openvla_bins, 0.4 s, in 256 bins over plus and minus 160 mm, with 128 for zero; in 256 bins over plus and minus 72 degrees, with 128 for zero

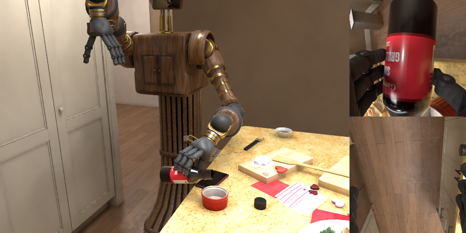R -266 -209 1140, 3 96 29, 91 10 -40, 126, tips 0 -75 145, 23 74 147, 0 74 147, -23 74 147. L 37 198 1074, -58 74 -33, 38 61 69, 52, tips 0 36 145, 23 -33 146, 0 -34 147, -23 -31 146. Camera 597, -3 -96 -29

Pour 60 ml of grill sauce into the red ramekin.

129 128 127 128 128 128 255 128 128 128 128 128 128 128 128 128 128 128 128 129 128 128 128 128 128 75 128 128 128 128 128 128 128 128 128 128 128 128
